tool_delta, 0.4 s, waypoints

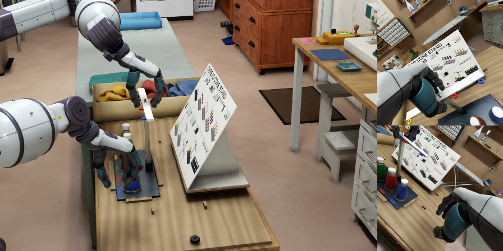R -211 790 1402, 0 100 0, 93 0 37, 33, tips 21 31 153, 33 84 154, 9 85 154. L -149 698 1745, -1 100 2, -98 -1 -20, 32, tips 21 -29 154, 34 -81 155, 9 -82 155. Base. Camera 971, -1 41 91, 100 2 0

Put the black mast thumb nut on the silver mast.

R500500500500500500499t500500500i500500500m500500500 L500500498500500500505t501501500i499495500m500496500 B500500500
